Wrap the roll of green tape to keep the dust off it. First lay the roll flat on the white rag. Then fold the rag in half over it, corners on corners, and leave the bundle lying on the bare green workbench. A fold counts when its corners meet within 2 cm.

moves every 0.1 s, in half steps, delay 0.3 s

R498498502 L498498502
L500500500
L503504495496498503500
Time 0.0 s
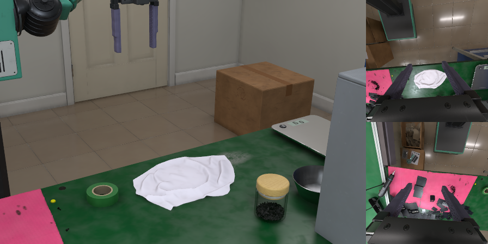C524 R355568417500600500584500554080e295521459 L473574525500600500584500554080e450531593

L507510491493496505500e514520500
L514516484489494508500e526536498
L518524473486492512500e535546490
L520534460484490517500e542554483
R500500500 L518544448484490517500e546562474
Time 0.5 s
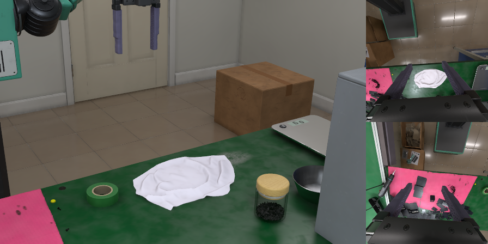C524 R355568417500600500584500554080e295521459 L474575524498600498583503555080e451533593

L514552435487490518500e550566461
L507558422491492518500e552568447
L497562409495496517500e550564431
Re500500500 L486564399498498512500e545558418
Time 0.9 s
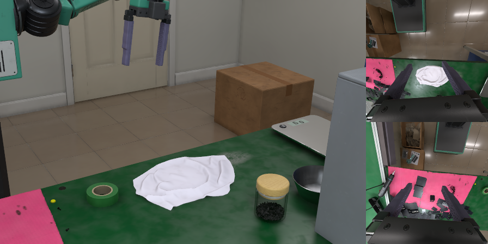C524 R355568417500600500584500554080e295521459 L478583515487598487578519559080e459545589

L474562393503502508500e540550408
L466556390506504501500e532536396
L458552393509506494500e521520395
L458544402510508488500e511508397
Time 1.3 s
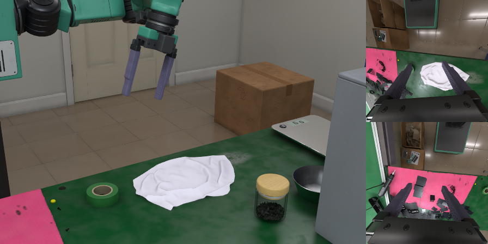C524 R355568417500600500584500554080e295521459 L478596497474595483573531561080e470559575

L459536411509510482500e502500402
L463530421508508476500e495492410
L469522434506508475500e491484418
L477514447504508477500e487486435
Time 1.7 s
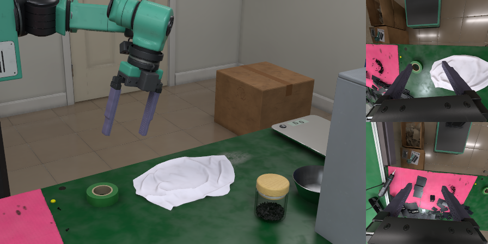C524 R355568417499600500584500554080e295521459 L470608474475597492576525560080e475564552

L483508458503506479500e487486445
L489506469501504484500e490486461
L495502483500502488500
L497498494
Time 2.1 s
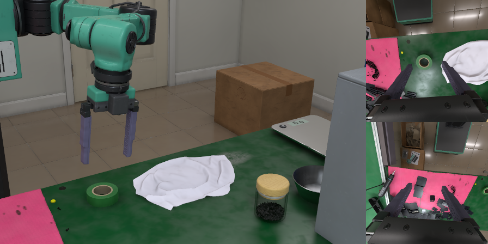C524 R355568417500600500584500554080e295521459 L464613459491600499583508555080e473561534

hold
hold
L500498502
hold
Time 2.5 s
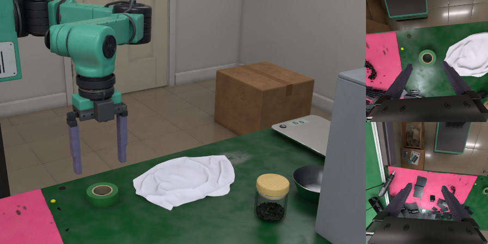C524 R355568417500600500584500554080e295521459 L462614455500600500584500554080e471559529

L500514502
R498498502 L500534502
L501552504
L500558502
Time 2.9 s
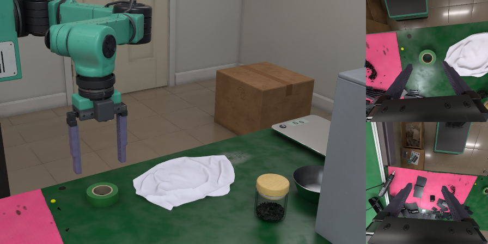C524 R355568417500600500584500554080e295521459 L462614455500600500584500554080e471559529

L500552502
L500544502
L500526502
hold
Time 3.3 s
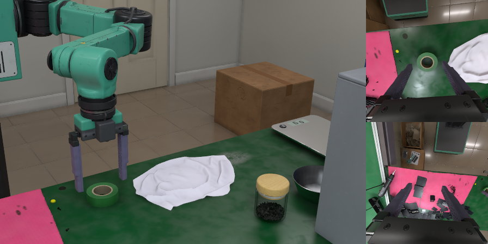C524 R355568417500600500584500554080e295521459 L462625455500600500584500554080e471563529

L498500502
L498498502500500500472
hold
hold
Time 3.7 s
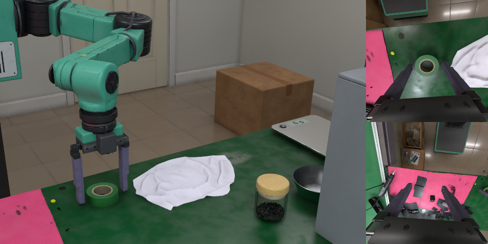C524 R355568417500600500584500554080e295521459 L463630455500600500584500554080e471566529

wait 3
L500498502500500500490
hold
L500486502
L501466504
L516448512
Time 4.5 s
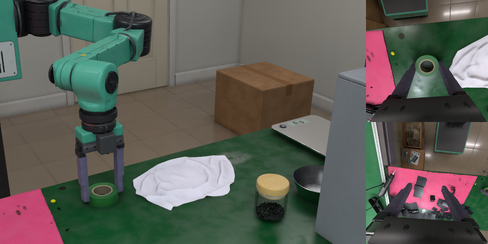C524 R355568417500600500584500554080e295521459 L462630455500600500584500554059e471566529

L538438524
L561452537500500500500e511474531
L576476546
L585492551
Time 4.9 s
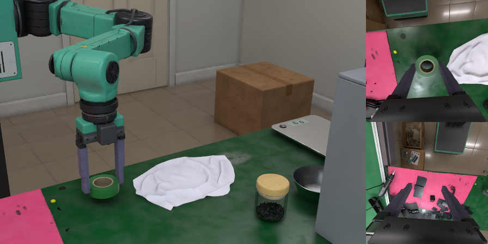C524 R355568417500600500584500554080e295521459 L464624456500600500584500554059e471564530

L588498553
L588498553
L587498551
L587498551
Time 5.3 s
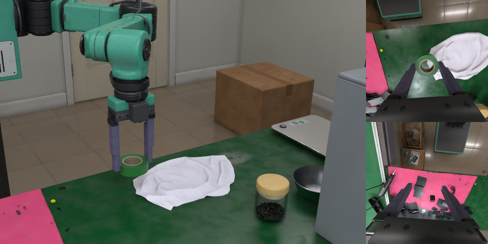C524 R355568417500600500584500554080e295521459 L479617464500600500584500554059e474560539

L587498551
L583510549
L576524544
L554538532e498504502
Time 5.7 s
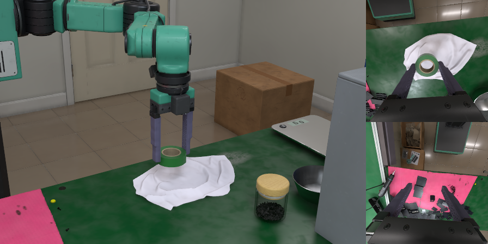C524 R355568417500600500584500554080e295521459 L498617475499600500584501554059e475561546

L527544516
L507540507
L498532502
L498518502
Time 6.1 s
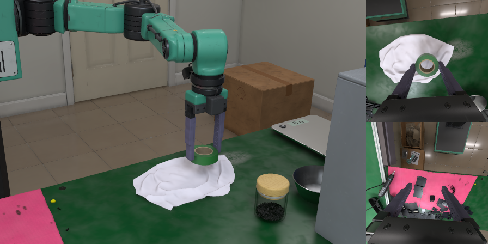C524 R355568417500600500584500554080e295521459 L514623484499600500584501554059e475562547

L498506500
L498500500
hold
L498500502500500500516
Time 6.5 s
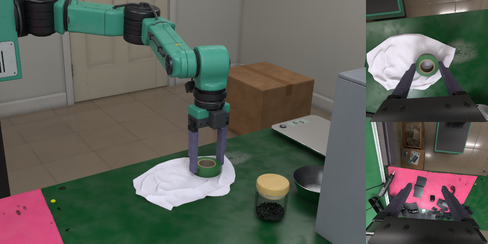C524 R355568417500600500584500554080e295521459 L515630484500600500584500554059e475563547

hold
hold
hold
L498496500
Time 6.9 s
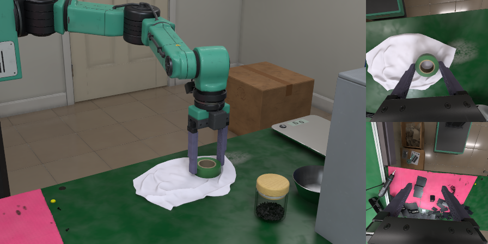C524 R355568417500600500584500554080e295521459 L515630484500600500584500554074e475564547

L498482500
L498462500500500500486
L482450487
L460446468500500500474
L439460449
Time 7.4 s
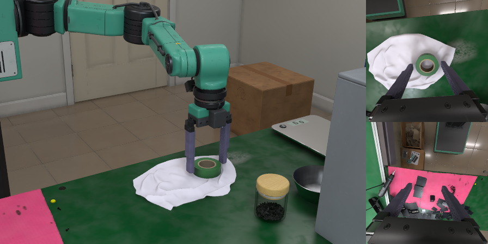C524 R355568417499600500584500554080e295521459 L515628484500600500584500554075e475563547

L425484437500500500489
L418496430
L418500430500502500489e493494457
L420506434e490496453
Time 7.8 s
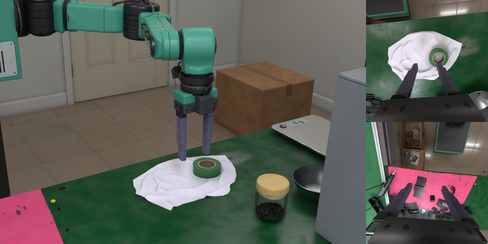C524 R355568417499600500584500554080e295521459 L506619476500600500584500554039e475561545

L425514439498500500492
L444526456498500502500
L470534477
L489526492
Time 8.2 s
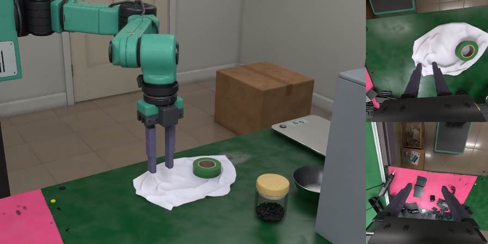C524 R355568417499600500584500554080e295521459 L489620462501600500585499553019e473561536

L496512501500500500500
hold
hold
hold
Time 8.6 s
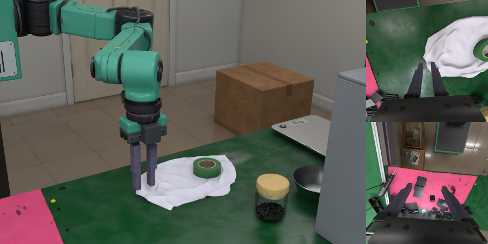C524 R355568417499600500584500554080e295521459 L483626457500600500585500553019e472563531

hold
hold
L500496502
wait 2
L498498502
hold
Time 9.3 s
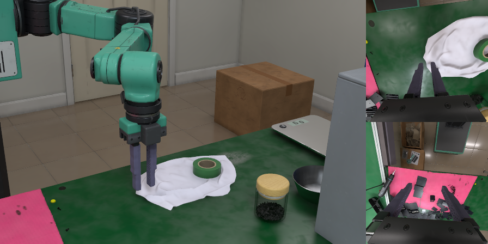C524 R355568417500600500584500554080e295521459 L483626457500600500585500553019e472563531

L500502502
L503516504
L503528506
L501530504
L500524502
L498512502
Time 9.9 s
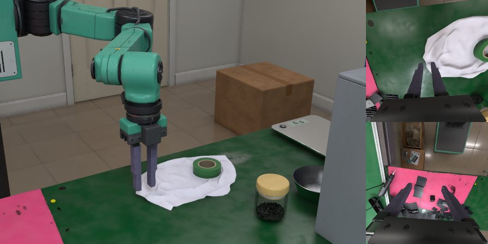C524 R355568417500600500584500554080e295521459 L483627457500600500585500553019e472564531

L498504502
hold
L498504502500500500490
L498504502500500500490
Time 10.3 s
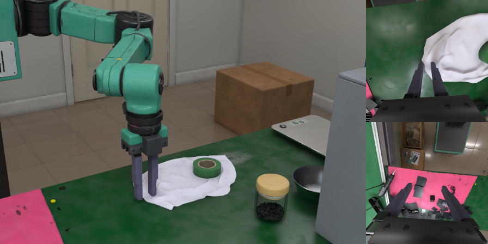C524 R355568417500600500584500554080e295521459 L483632458500600500585500553019e471566531

L498504502500500500490
L498504500500500502503
L498502500500500502497
L500502502500500500494
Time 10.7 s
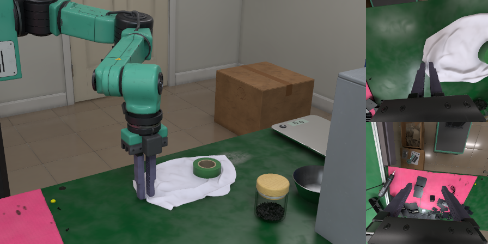C524 R355568417500600500584500554080e295521459 L484632458501600500584499553009e472566531

L498502502500500500503
hold
L498502500500500500495
hold
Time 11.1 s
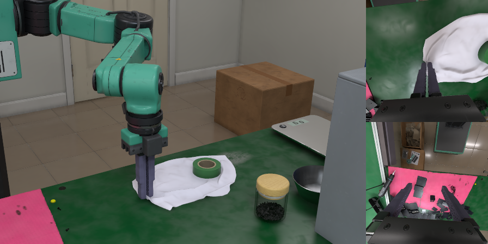C524 R355568417500600500584500554080e295521459 L484632458500600500584500554004e471566531

hold
hold
hold
hold
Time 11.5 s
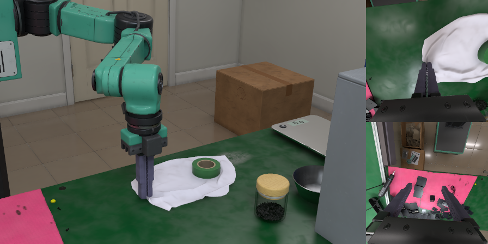C524 R355568417500600500584500554080e295521459 L483632457501600500584499554001e471566531

L501486504
L505470507498502502500
L512450510492502503500
L517436516488502504500
L528432522487502504500
L541436528487502504500
L552444536485502507500
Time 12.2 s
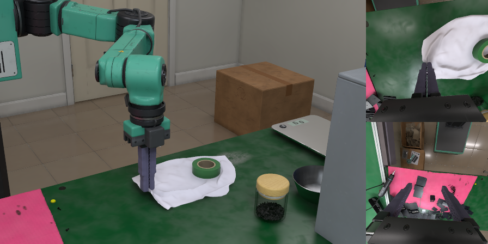C524 R355568417500600500584500554080e295521459 L485626458499600498585501553001e472564533

L559456541485502507500e507482543
L564468544485502505500
L566480546485502505500
L568494546485502505500
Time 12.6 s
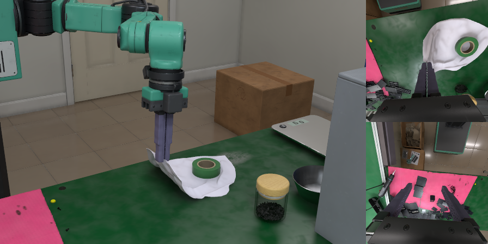C524 R355568417500600500584500554080e295521459 L493613464496599488585510551001e474561543

L568506546487502504500
L566516546487502504500
L562524543484502503500
L555532540486502502500
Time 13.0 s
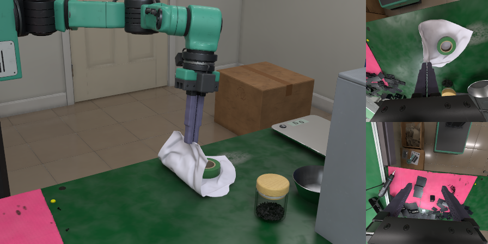C524 R355568417500600500584500554080e295521459 L508609473491597476586519548001e475559551

L551536536486502502500
L544540531488502502500
L537542528488502502500
L528538522490500502500
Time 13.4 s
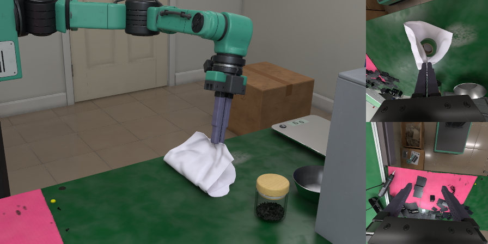C524 R355568417500600500584500554080e295521459 L521614482487593467586527544001e475561554

L521534515492500501500
L514532512494500503500
L510528509494500503500
L505516505496500501500
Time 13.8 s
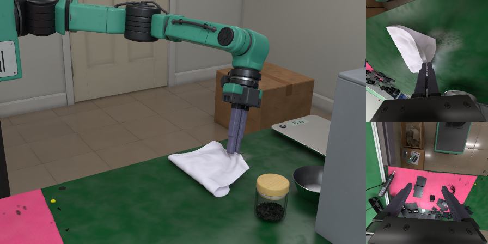C524 R355568417500600500584500554080e295521459 L530623487485590458585533540001e475564551

L500504502
hold
hold
hold
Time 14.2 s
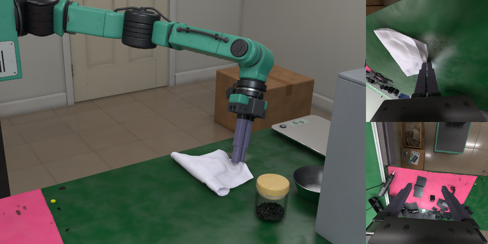C524 R355568417499600500584500554080e295521459 L533629489483588455585536538001e474566545

hold
L496498501
L494496501
hold
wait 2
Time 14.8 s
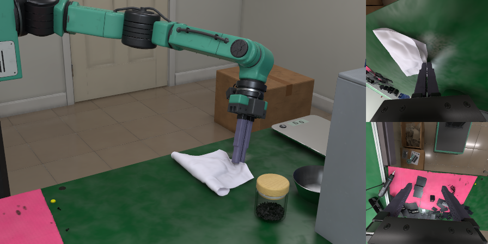C524 R355568417499600500584500554080e295521459 L532629489483588455585536538001e474566546

hold
hold
L502498500
L504498499500500500511
L502498502
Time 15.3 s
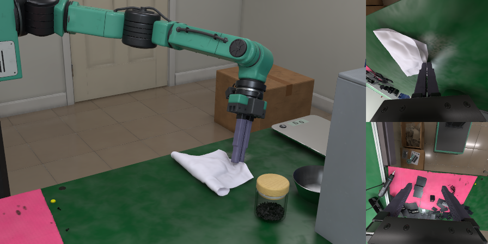C524 R355568417499600500584500554080e295521459 L532629489483588455585536539001e474566546

hold
L498498500
L498496500500502498500
L504484501503506491500
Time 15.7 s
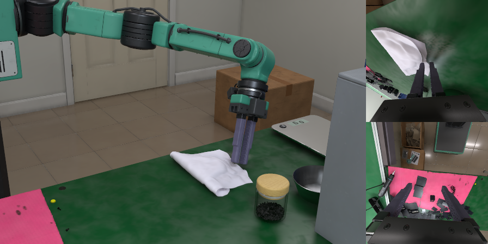C524 R355568417499600500584500554080e295521459 L533629489483588455585536539012e474566543

L511474502505512483506
L507476493501518480500
L501484482493522481506
L497490472489524484500
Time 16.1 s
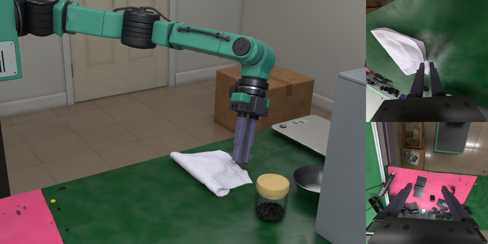C524 R355568417499600500584500554080e295521459 L534627489485589457588532536018e474566543

L497492468487526484506
L495494466485526484500
L495494466485526484506e498496490
L495494466487526482500
